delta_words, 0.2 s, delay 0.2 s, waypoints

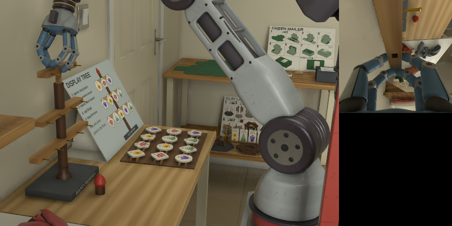R -305 251 1204, -12 91 -40, 96 1 -28, 25, tips 19 -21 147, 18 20 146, -18 6 142, -18 -7 142. Base. Camera 614, 1 30 95, 100 -2 0

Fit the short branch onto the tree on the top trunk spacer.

R down 20 tipaway 1 close 15t500512496i501483494m500497499r500503499 B500500500
